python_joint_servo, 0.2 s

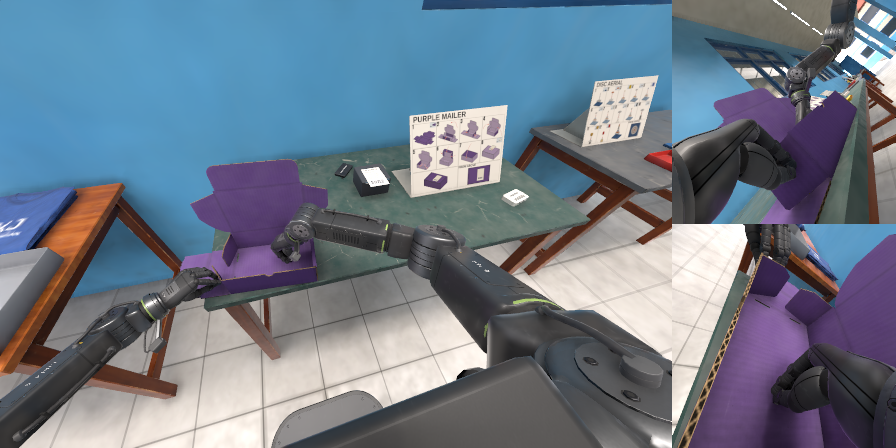R joints 57 19 -74 79 59 -57 0, 537 17 794, -6 -9 -99, 55 83 -11, 0, tips 10 34 105, 18 39 104, 3 40 104, -10 42 102, -24 44 92. L joints 19 58 -46 88 -14 39 59, 493 208 828, 41 -61 -68, -31 61 -73, 0, tips 12 -34 104, 18 -42 105, 3 -40 104, -10 -42 102, -23 -44 91. Torso joints 705. Base. Camera 125 -21 1375, 65 -19 -74, -27 -96 0
right.servo_j([0.990, 0.332, -1.299, 1.382, 1.026, -0.988, -0.003])
right.gripper.move(0.000)
right.move_thumb(0.010, 0.034, 0.105)
right.move_index(0.018, 0.039, 0.104)
right.move_middle(0.003, 0.040, 0.104)
right.move_ring(-0.010, 0.042, 0.102)
right.move_little(-0.024, 0.044, 0.092)
left.servo_j([0.331, 1.005, -0.805, 1.533, -0.236, 0.675, 1.028])
left.gripper.move(0.000)
left.move_thumb(0.012, -0.034, 0.104)
left.move_index(0.018, -0.042, 0.105)
left.move_middle(0.003, -0.040, 0.104)
left.move_ring(-0.010, -0.042, 0.102)
left.move_little(-0.023, -0.044, 0.091)
torso.move(0.705)
base.move(0.000, 0.000, 0.000)

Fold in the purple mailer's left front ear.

right.servo_j([0.980, 0.327, -1.302, 1.362, 1.026, -0.971, -0.016])
right.move_thumb(0.017, 0.070, 0.083)
right.move_index(0.016, 0.023, 0.095)
right.move_middle(0.004, 0.032, 0.099)
right.move_little(-0.023, 0.044, 0.092)
left.servo_j([0.621, 0.968, -1.036, 1.424, -0.435, 0.789, 1.293])
left.move_thumb(0.013, -0.038, 0.102)
left.move_index(0.018, -0.041, 0.105)
left.move_middle(0.003, -0.041, 0.104)
